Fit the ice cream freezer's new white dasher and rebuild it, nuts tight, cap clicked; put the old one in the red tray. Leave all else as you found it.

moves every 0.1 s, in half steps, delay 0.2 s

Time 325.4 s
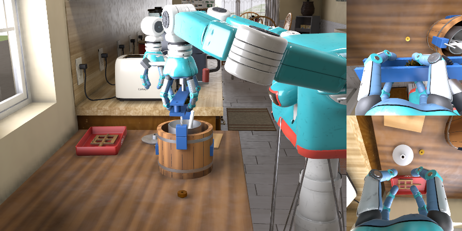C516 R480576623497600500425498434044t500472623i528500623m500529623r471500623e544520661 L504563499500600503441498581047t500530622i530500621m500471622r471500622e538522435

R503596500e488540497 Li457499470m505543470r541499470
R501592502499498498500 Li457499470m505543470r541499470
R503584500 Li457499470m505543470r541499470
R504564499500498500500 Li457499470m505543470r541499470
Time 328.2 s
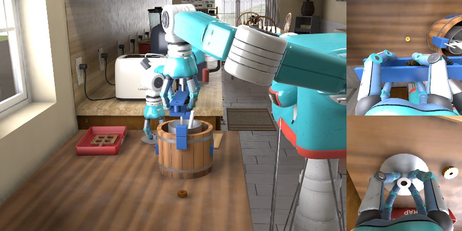C516 R480625623500600501427500431026t500480623i520500623m500520623r480500623e538545659 L504563499500600503441498581047t500530622i530500621m500471622r471500621e538523435

Rt500509496i489500495m500488494r512500494 Li457499470m505543470r540499471
Rt500516492i480500489m500480488r520500488 Li457499470m505543470r540499471
Rt500517491i477500487m500477486r523500486 Li457499470m505543470r540499471
Rr522500487 Li457499470m505543470r540499471
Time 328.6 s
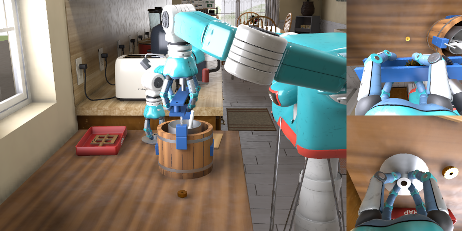C516 R480625623500600501428500431022t500482623i518500622m500517623r482500622e538544658 L504563499500600503441498581047t500530622i530500621m500471622r471500621e538522435

Li457499470m505543470r540499471
Rt500515492 Li457499470m505543470r540499471
Li457499470m505543470r540499471
Li457499470m505543470r540499471
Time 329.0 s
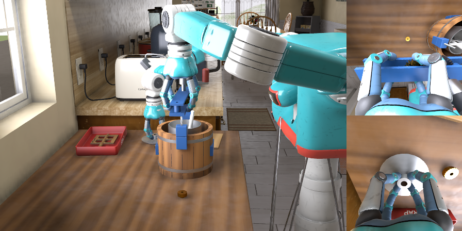C516 R480625623500600501427500431021t500482622i518500622m500517622r483500622e538544658 L504563499500600503441498581047t500530622i530500621m500471622r471500621e538522435

Li457499470m505543470r540499471
Li457499470m505543470r540499471
R501494502 Li457499470m505543470r540499471
Li457499470m505543470r540499471
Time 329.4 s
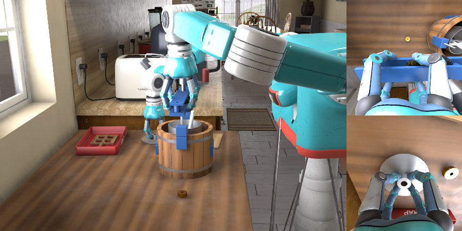C516 R480625623500600501427500431021t500482622i518500622m500517622r483500622e538544658 L504563499500600503441498581047t500530622i530500621m500471622r471500621e538522435

Li457499470m505543470r540499471
R502494499 Li457499470m505543470r540499471
Li457499470m505543470r540499471
Li457499470m505543470r540499471
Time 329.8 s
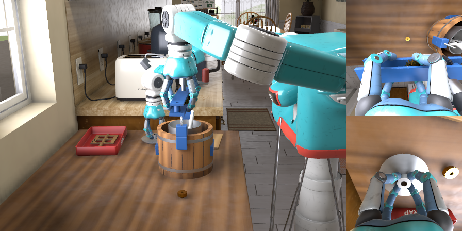C516 R480625624500600501427500431021t500482622i518500622m500517622r483500622e538544658 L504563499500600503441498581047t500530622i530500621m500471622r471500621e538522435

R503486500 Li457499470m505543470r540499471
R503468500 Li457499470m505543470r540499471
R503450500 Li457499470m505543470r540499471
R502438499 Li457499470m505543470r540499471
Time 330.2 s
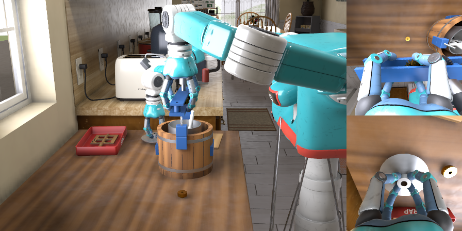C516 R480622624500600501427500431021t500482622i518500622m500517622r483500622e539543659 L503563499500600503441498581047t500530622i530500621m500471622r471500621e538522435

R502424499500502500500 Li457499470m505543470r540499471
R503408500e511452507 Li457499470m505543470r540499471
R503396500498502501500e512444506 Li457499470m505543470r540499471
R503392500 Li457499470m505543470r540499471
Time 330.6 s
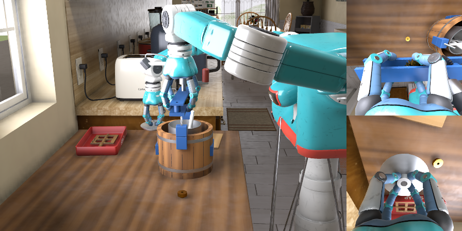C516 R480609624500600501427500432021t500482622i518500622m500517622r483500622e540538660 L503563499500600503441498581047t500530622i530500621m500471622r471500621e538522435

R502392499500502500500 Li457499470m505543470r540499471
R502392499 Li457499470m505543470r540499471
R503392495499502498500 Li457499470m505543470r540499471
R510394487 Li457499470m505543470r540499471
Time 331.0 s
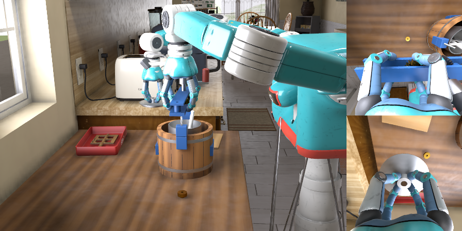C516 R480586623499600500426500433021t500482622i518500622m500517622r483500622e542526661 L504563499500600503441498581047t500530622i530500621m500471622r471500621e538522435

R519408467500502500500e505456483 Li457499470m505543470r540499471
R531434439501504502500e501460479 Li457499470m505543470r540499471
R541458419e497470477 Li457499470m505543470r540499471
R546480410500502500500 Li457499470m505543470r540499471
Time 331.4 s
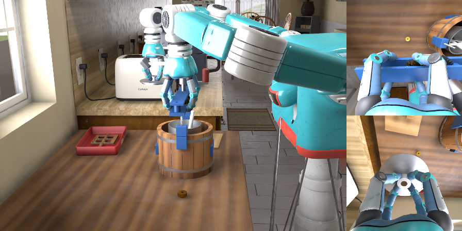C516 R482565618500600500425500434021t500482622i518500622m500517622r483500622e544517659 L504563499500600503441498581047t500530622i530500621m500471622r471500621e538522435

R546492407 Li457499470m505543470r540499471
R548496406500502500500 Li457499470m505543470r540499471
R548496406 Li457499470m505543470r540499471
R548496406499502498500e484484454 Li457499470m505543470r540499471
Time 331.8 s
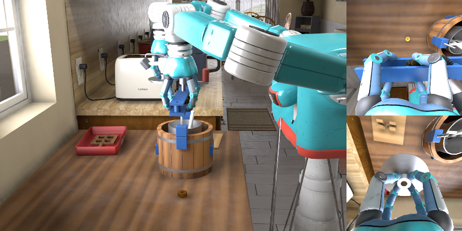C516 R492562598499600500424500435021t500482622i518500622m500517622r483500622e542512653 L504563499500600503441498581047t500530622i530500621m500471622r471500621e538523435

R548496406e485482448 Li457499470m505543470r540499471
R548496406498502501500e484484444 Li457499470m505543470r540499471
R548496406 Li457499470m505543470r540499471
R549498407500502500500i478499487m500479488r521499488 Li457499470m505543470r540499471
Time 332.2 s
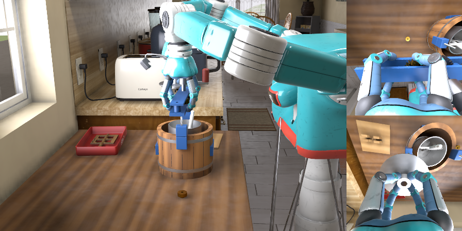C516 R502562577500600500423500436021t500482622i518500622m500517622r483500622e538509643 L504563499500600503441498581047t500530622i530500621m500471622r471500621e538523435

R545512415500504500500 Li457499470m505543470r540499471
R535534431 Li457499470m505543470r540499471
R524548456i478499487r521499488 Li457499470m505543470r540499471
R511544481i478499487r521499488e490516485 Li457499470m506543470r540499471
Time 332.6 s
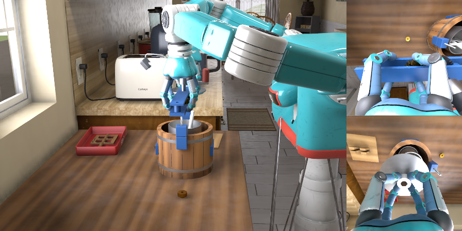C516 R512564558499600500422500438021t500482622i518500622m500517622r483500622e535507629 L504563499500600503441498581047t500530622i530500621m500471622r471500621e538522435

R505530496i478499487r521499488e495510497 Li457499470m506543470r540499471
R504512502500502500500i478499487r521499488 Li457499470m506543470r540499471
Ri478499487r521499488 Li457499470m506543470r540499471
Ri478499487r521499488 Li457499470m506543470r540499471
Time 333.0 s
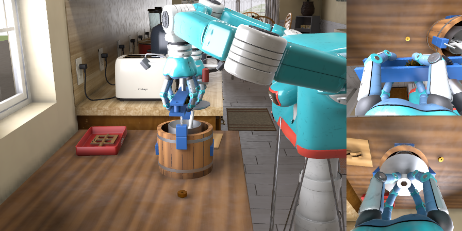C516 R514574554500600500421500438021t500482622i517500622m500517622r483500622e532510624 L504563499500600503441498581047t500530622i530500621m500471622r471500621e538522435

Ri478499487r521499488 Li457499470m506543470r540499471
Ri478499487r521499488 Li457499470m506543470r540499471
Ri478499487r521499488 Li457499470m506543470r540499471
R503498500i478499487r521499488 Li457499470m506543470r540499471
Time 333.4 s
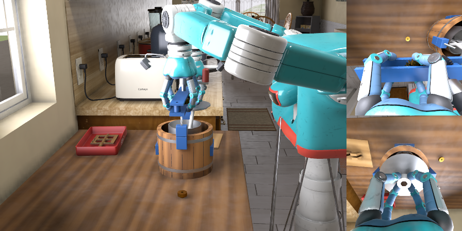C516 R514574554500600500421500439021t500482622i517500622m500517622r483500622e532511624 L504563499500600503441498581047t500530622i530500621m500471622r471500621e538522435

R503502500i478499487r521498488 Li457499470m506543470r540499471
R503506500i478498487r521498488 Li457499470m506543470r540499471
R503508500i478498487r521498488 Li457499470m506543470r540499471
R503508500i478498487r521498488 Li457499470m506543470r540499471
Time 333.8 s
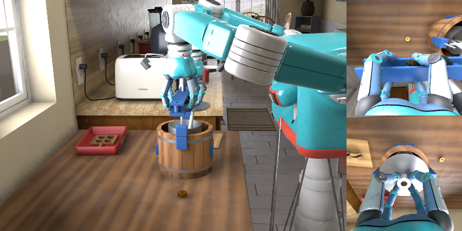C516 R514575554500600500421500439021t500482622i517500622m500517622r483500622e532511624 L504563499500600503441498581047t500530622i530500621m500471622r471500621e538522435

R503508500i478498487r521498488 Li457499470m506543470r540499471
R502506499i478498487r521498488 Li457499470m506543470r540499471
R502506499i478498487r521498488 Li457499470m506543470r540499471
R502508499i478498487r521498488 Li457499470m506543470r540499471
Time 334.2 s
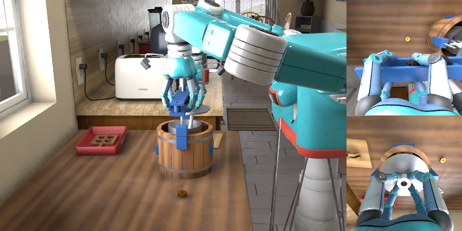C516 R514577554500600500421500439021t500482622i517500622m500517622r483500622e531513624 L504563499500600503441498581047t500530622i530500621m500471622r471500621e538522435

R501508502i478498487r521498488 Li457499470m506543470r540499471
R497504502i478498487r521498488 Li457499470m506543470r540499471
R494500502i478498487r521498488 Li457499470m506543470r540499471
R493498501i478498487r521498488 Li457499470m506543470r540499471
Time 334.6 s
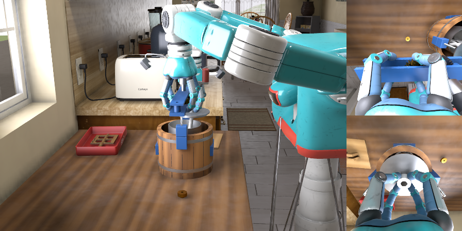C516 R513579554500600500421500439021t500482622i517500622m500517622r483500622e531514624 L504563499500600503441498581047t500530622i530500621m500471622r471500621e538522435

R491498502i478498487r521498488 Li457499470m506543470r540499471
R491498502i478498487r521498488 Li457499470m506543470r540499471
R491498502i478498487r521498488 Li457499470m506543470r540499471
R493498501i478498487r521498488 Li457499470m506543470r540499471
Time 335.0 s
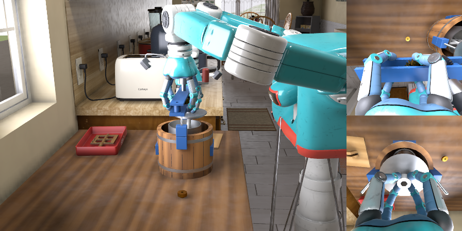C516 R511580554500600500421500439021t500482622i517500622m500517622r483500622e531515624 L504563499500600503441498581047t500530622i530500621m500471622r471500621e538522435

R493500501i478498487r521498488 Li457499470m506543470r540499471
R491500502i478498487r521498488 Li457499470m506543470r540499471
R494500502i478498487r521498488 Li457499470m506543470r540499471
R498504501i478498487r521498488 Li457499470m506543470
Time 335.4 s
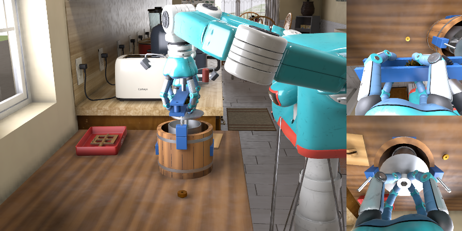C516 R509581555500600500421500439021t500482622i517500622m500517622r483500622e530516623 L504563499500600503441498581047t500530622i530500621m500471622r471500621e538522435

R502506499i478498487r521498488 Li457499470m506543470
R502506499i478498487r521498488 Li457499470m506543470
R503506500i478498487r521498488 Li457499470m506543470
R503508500i478498487r521498488 Li457499470m506543470
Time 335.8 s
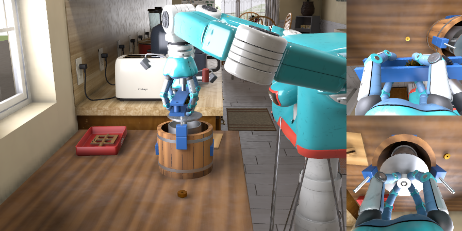C516 R508583555500600500421500439021t500482622i517500622m500517622r483500622e530517623 L504563499500600503441498581047t500530622i530500621m500471622r471500621e538522435

R503508500i478498487r521498488 Li457499470m506543470
R503508500i478498487r521498488 Lt501470486i457499470m506543471r540499472
R503508500i478498487r521498488 Lt501470486i457499470m506543471r540499472
R503506500i478498487r521498488 Lt501470485i457499470m506543470r540499472
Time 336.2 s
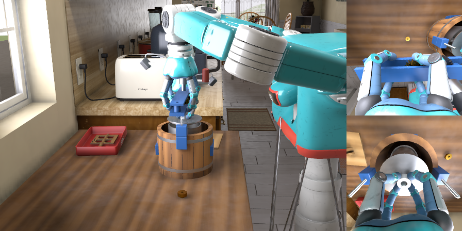C516 R508585555500600500421500439021t500482622i517500622m500517622r483500622e529518623 L504563499500600503441498581047t500530622i530500621m500471622r471500621e538522435

R503506500i478498487r521498488e500500497 Lt501470485i457499470m506543470r540499472
R503508500i478498487r521498488e500500497 Lt501470485i457499470m506543470r540499472
R503506500i478498487r521498488 Lt501470485i457499470m506543471r540499472
R503506500i478498487r521498488 Lt501470485i457499470m506543471r540499472
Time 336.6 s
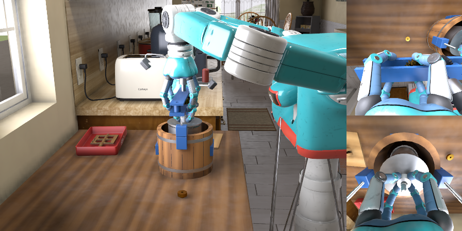C516 R508588555500600500421500439021t500482622i517500622m500517622r483500622e529519623 L504563499500600503441498581047t500530622i530500621m500471622r471500622e538523435

R503504500i478498487r521498488 Lt501470485i457499470m506543470r540499472
R503496500i478498487r521498488 Lt501470485i457499470m506543470r540499472
Ri478498487r521498488 Lt501470485i457499470m506543471r540499472
Ri478498487r521498488 Lt501470485i457499470m506543471r540499472
Ri478498487r521498488 Lt501470485i457499470m506543471r540499472
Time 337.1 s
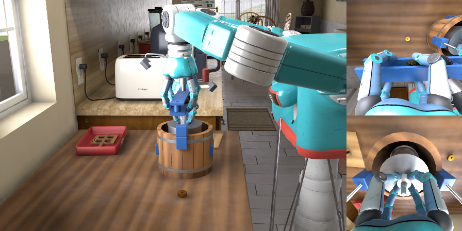C516 R508589555500600500421500439021t500482622i517500622m500517622r483500622e529520623 L504563499500600503441498581047t500530622i530500621m500471622r471500622e538523435

Ri478498487r521498488 Lt501470485i457499470m506543471r540499472
Ri478498487r521498488 Lt501470485i457499470m506543471r540499472
Rt500514493i479498488m501480489r520498489 Lt501470485i457499470m506543471r540499472
Rt500507497i489499495m500490495r510499495 Lt501470485i457499470m506543471r540499472
Rt500499500i500500501m500500501r500500501 Lt501470485i457499470m506543471r540499472
Rt500498500i501500500m500501500r499500500 Lt501470485i457499470m506543471r540499472
Rt500497500i502500500m500502500r498500500 Lt501470485i457499470m506543471r540499472
Rt500497499i503500499m500503499r497500499 Lt501470485i457499470m506543471r540499472
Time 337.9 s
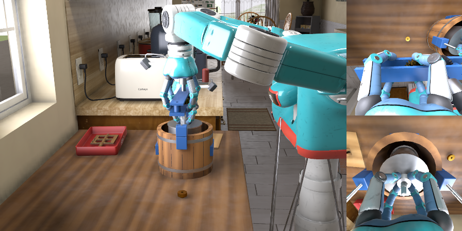C516 R508589555500600500421500439023t500481622i518500622m500518623r482500623e529520623 L504563499500600503441498581047t500530622i530500621m500471622r471500622e538523435

Rt500495500i506500500m500507500r493500500 Li457499470m506543470r540499472
Ri506500500 Li457499470m506543470r540499472
Rt500497501i505500501 Li457499470m506543470r540499472
Rt500498501m500504501 Li457499470m506543470r540499472
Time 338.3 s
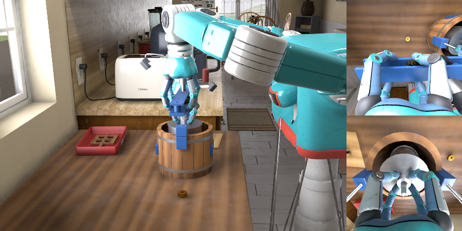C516 R508589555500600500421500439033t500476622i523500622m500522622r477500623e529520623 L504563499500600503441498581047t500530622i530500621m500471622r471500622e538523435

Li457499470m506543470r540499472
Rm500503500 Li457499470m506543470r540499472
Rm500503500 Li457499470m506543470r540499472
Ri502500500 Li457499470m506543470r540499472
R503496500m500500501 Lt501470484i457499470m506543470r540499472
R503484500i502500501m500499500 Lt501470484i457499470m506543470r539499472
R503464500 Li457499470m506543470r539499472
